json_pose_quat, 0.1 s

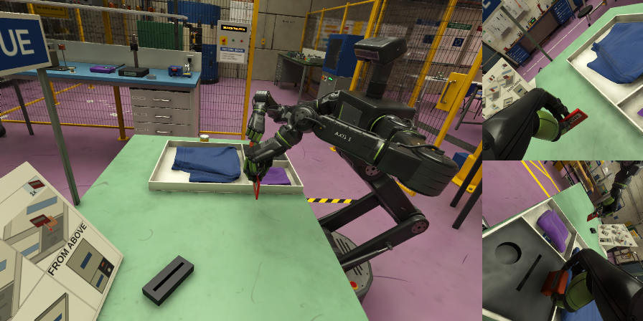R 469 -86 75, 25 -1 -97, 3 100 0, 29, tips 15 17 124, 15 76 125, 6 46 63, -10 43 56, -22 42 51. L 514 309 141, 0 0 -100, -100 7 0, 1, tips 15 -38 124, 24 -54 125, 4 -53 124, -10 -43 56, -22 -42 51. Base. Camera 648 943 524, -11 -88 -46, -99 8 9
{"right": {"position": [0.469, -0.086, 0.075], "rotation": [0.128, 0.012, 0.992, -0.004], "gripper": 0.029, "thumb": [0.015, 0.017, 0.124], "index": [0.015, 0.076, 0.125], "middle": [0.006, 0.046, 0.063], "ring": [-0.010, 0.043, 0.056], "little": [-0.022, 0.042, 0.051]}, "left": {"position": [0.514, 0.309, 0.141], "rotation": [0.000, 0.683, -0.731, 0.001], "gripper": 0.001, "thumb": [0.015, -0.038, 0.124], "index": [0.024, -0.054, 0.125], "middle": [0.004, -0.053, 0.124], "ring": [-0.010, -0.043, 0.056], "little": [-0.022, -0.042, 0.051]}, "base": [0.000, 0.000, 0.000]}

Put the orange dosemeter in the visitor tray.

{"right": {"gripper": 0.013, "thumb": [0.017, 0.043, 0.118], "index": [0.018, 0.051, 0.119], "ring": [-0.011, 0.044, 0.055], "little": [-0.021, 0.042, 0.051]}, "left": {"gripper": 0.000, "thumb": [0.019, -0.059, 0.116], "index": [0.021, -0.043, 0.120], "middle": [0.005, -0.045, 0.120], "ring": [-0.010, -0.042, 0.056]}}
